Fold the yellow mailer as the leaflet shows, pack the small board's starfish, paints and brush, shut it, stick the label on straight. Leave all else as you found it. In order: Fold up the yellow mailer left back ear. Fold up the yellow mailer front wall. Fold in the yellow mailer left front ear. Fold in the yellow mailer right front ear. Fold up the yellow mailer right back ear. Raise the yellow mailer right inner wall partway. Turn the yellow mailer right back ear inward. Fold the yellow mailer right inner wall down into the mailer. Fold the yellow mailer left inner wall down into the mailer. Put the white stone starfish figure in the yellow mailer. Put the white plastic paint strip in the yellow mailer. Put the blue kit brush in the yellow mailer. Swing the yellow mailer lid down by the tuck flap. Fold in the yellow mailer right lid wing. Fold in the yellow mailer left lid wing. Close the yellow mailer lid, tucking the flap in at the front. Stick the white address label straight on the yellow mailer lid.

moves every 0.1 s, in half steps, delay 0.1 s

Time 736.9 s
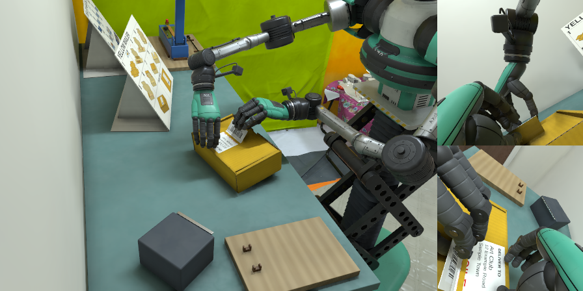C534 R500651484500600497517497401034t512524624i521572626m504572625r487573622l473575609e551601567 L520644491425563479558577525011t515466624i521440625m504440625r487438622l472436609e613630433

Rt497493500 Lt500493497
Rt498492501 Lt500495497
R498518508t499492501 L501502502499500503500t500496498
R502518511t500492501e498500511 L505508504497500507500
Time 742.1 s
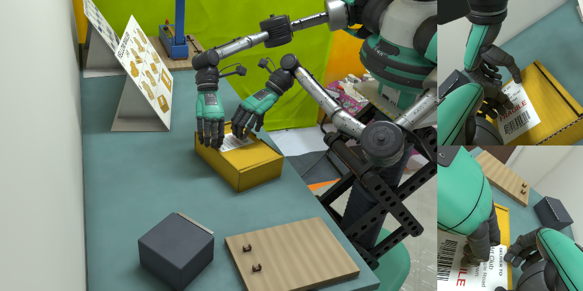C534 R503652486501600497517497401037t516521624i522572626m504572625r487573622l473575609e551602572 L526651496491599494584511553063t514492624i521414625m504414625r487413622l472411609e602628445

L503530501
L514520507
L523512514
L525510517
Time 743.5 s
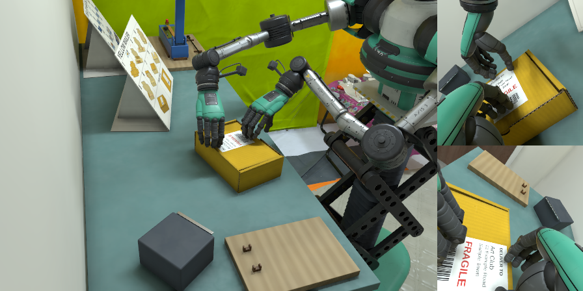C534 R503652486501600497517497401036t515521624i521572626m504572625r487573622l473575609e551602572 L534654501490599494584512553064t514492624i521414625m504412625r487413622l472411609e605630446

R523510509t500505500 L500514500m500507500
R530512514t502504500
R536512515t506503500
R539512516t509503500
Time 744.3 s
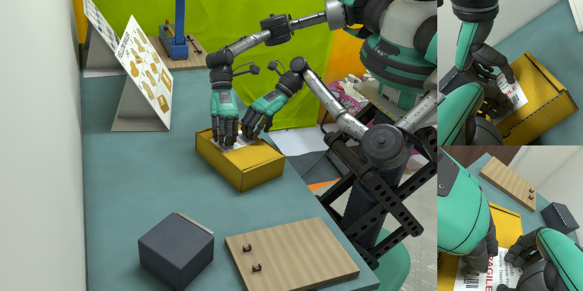C534 R513653490500600497517497402032t515525624i521572626m504572625r487573622l473575609e553605583 L534655501489599494584513553062t514492624i521414625m504416625r487413622l472411609e605630446

Rt504497501 Lm501501501
Rt503496501 Lm501501502
R500494504t503495501 L504492500m500500502
R498454508t502495501 L512450492m500499502
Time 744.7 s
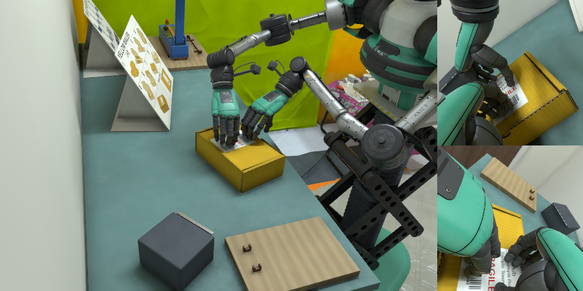C534 R513653490500600497517497402032t517526624i521572626m504572625r487573622l473575609e553605584 L534655500489599493584512554062t514492624i521414625m504416625r487413622l472411609e605630447

R488424522t499497500 L520422473500502500500m500499500e490478473
R474430548500502500500t496499500 L534428442498506504500m500498499e511478440
R462452570503504501500t496500499 L543448415495510508500m500498499e537482414
R454464580504504500500 L545462404495512510500e557482404
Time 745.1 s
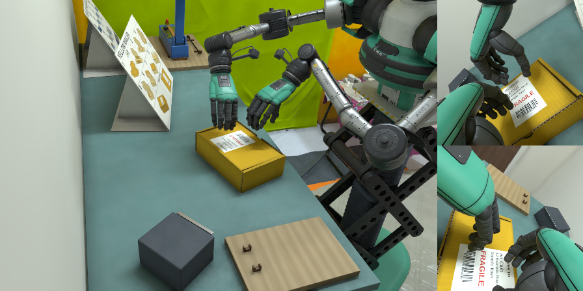C534 R510641496500600497516497401037t518521625i521572626m504572625r487573622l473575609e552600588 L538642495489599494585513552062t514492624i521414625m504415626r487413622l472411609e605627440

R451470582504504500500 L544468402495510510500
R449472583503506501500e503474534 L543468401494510509500
R454474577 L540470410494510509500
R466482562502504499500 L532478432495508508500
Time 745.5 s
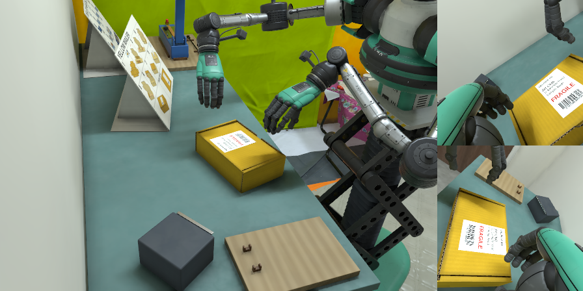C534 R500633513500600499513499401036t515521624i521572626m504572625r487573622l473575609e552595595 L547634474481598491587521544063t514492624i521414625m504414625r487413622l472411609e619623420

R477488538 L521486455496504505500
R488496518 L509496477
R496502505 L501502494
hold
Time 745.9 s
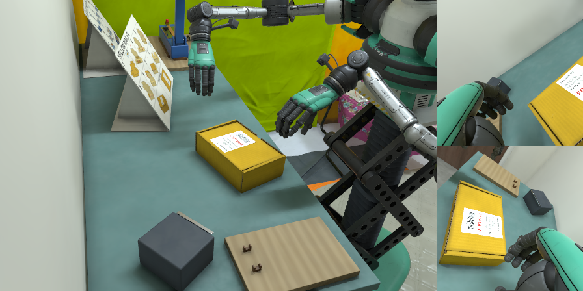C534 R495630522500600499511499401036t515521624i521572626m504572625r487573622l473575609e553593598 L552630464476596489588526540063t514492624i521414625m504414625r487413622l472411609e630618411

hold
hold
hold
hold
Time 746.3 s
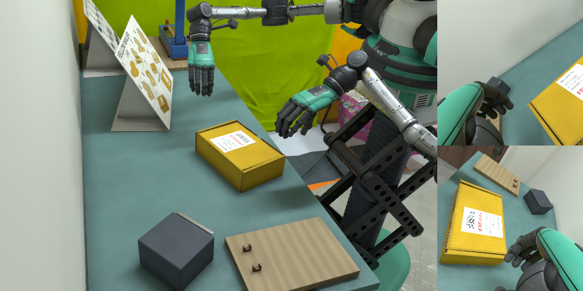C534 R495630522500600499511499401036t515521624i521572626m504572625r487573622l473575609e553593598 L552630464476597489588526540063t514492624i521414625m504414625r487413622l472411609e630618411

hold
hold
hold
hold
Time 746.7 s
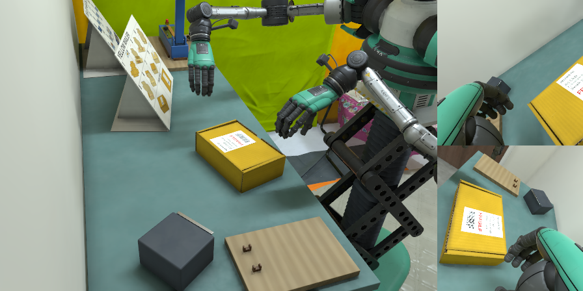C534 R495630522500600500511500401036t515521624i521572626m504572625r487573622l473575609e553593598 L552630464476597489588526540063t514492624i521414625m504414625r487413622l472411609e630618411

hold
hold
hold
hold
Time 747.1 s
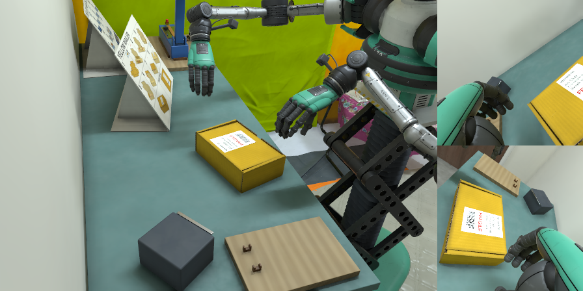C534 R495630522500600500511500401036t515521624i521572626m504572625r487573622l473575609e553593598 L552630464476597489588526540063t514492624i521414625m504414625r487413622l472411609e630618411

done
